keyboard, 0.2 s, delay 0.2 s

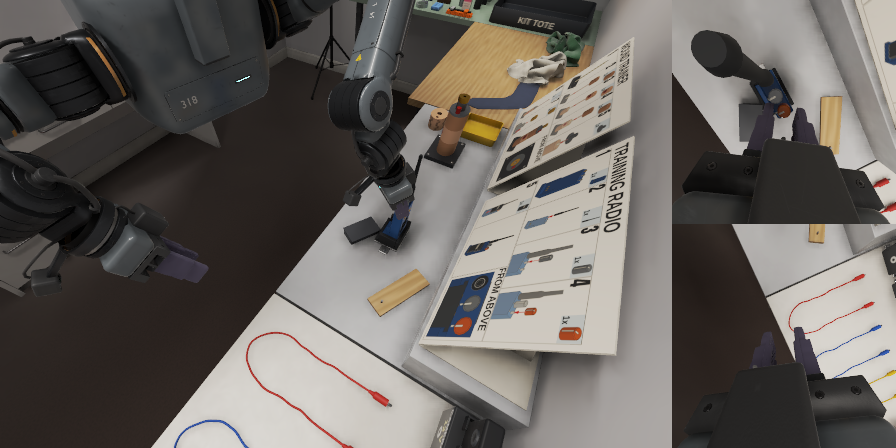R -218 400 225, 41 90 16, 68 -18 -71, 26. L 143 522 443, 32 94 11, 33 0 -94, 26. Base. Camera 673, 0 80 60, 100 0 0

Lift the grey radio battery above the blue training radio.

L> a12 r7 w2 k1 q1 j2 z40
